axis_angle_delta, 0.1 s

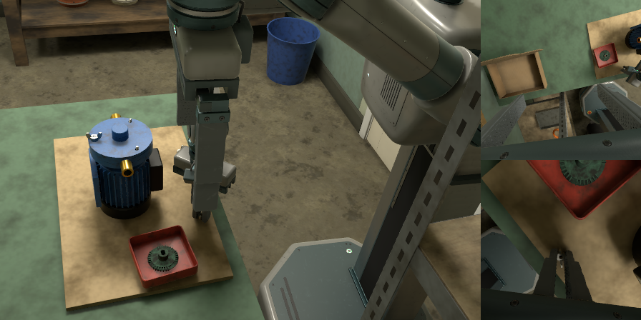R 531 72 846, 0 0 -100, 79 -62 0, 13. L 620 453 1373, 0 0 -100, 0 -100 0, 128. Camera 698 886 1761, -21 -72 -66, -97 20 9

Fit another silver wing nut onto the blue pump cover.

right position: 0.1 0.0 1.4; gripper: 0.0
left position: 0.0 0.0 0.0; rotation: 0.65 -0.76 0.05 0.1
